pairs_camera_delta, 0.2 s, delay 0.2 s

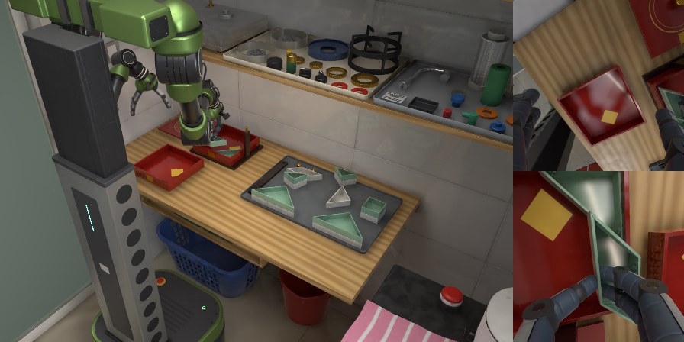R -191 -156 2070, -9 89 44, -58 31 -75, 0, tips 0 -8 144, 12 6 146, -12 6 146. L -441 -261 1944, 1 81 59, 94 -20 26, 126, tips 0 75 145, 12 -74 147, -12 -74 147. Base. Camera 1183, -1 -81 -59

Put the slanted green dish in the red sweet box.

R: position x=+6 y=+7 z=+5 rotation rx=+0.2 ry=-0.2 rz=-0.2 grip=+1 thumb thumb_x=+0 thumb_y=+20 thumb_z=-10 index index_x=+0 index_y=-20 index_z=-11 middle middle_x=+0 middle_y=-19 middle_z=-10 | L: position x=+0 y=+0 z=+0 rotation rx=+0.1 ry=+0.0 rz=+0.1 | base forward=+0 left=+0 turn_left=+0.0
